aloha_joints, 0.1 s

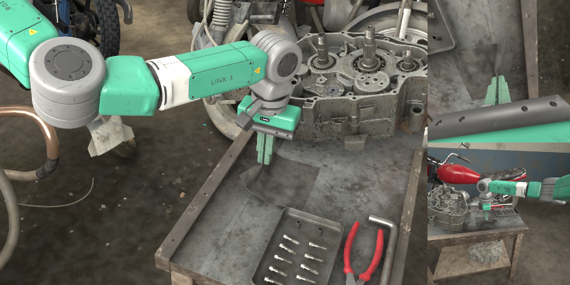R joints 22 65 -87 78 65 -87 -34, 533 177 713, 0 0 -100, -100 0 0, 3. Torso joints 48. Base. Camera 735 -527 1307, -32 72 -61, 91 41 0
[0.389, 1.126, -1.524, 1.361, 1.126, -1.522, -0.597, 0.02, 0.048, 0.000, 0.000, 0.000]

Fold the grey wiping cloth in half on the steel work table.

[0.390, 1.125, -1.525, 1.363, 1.125, -1.522, -0.597, 0.03, 0.048, 0.000, 0.000, 0.000]
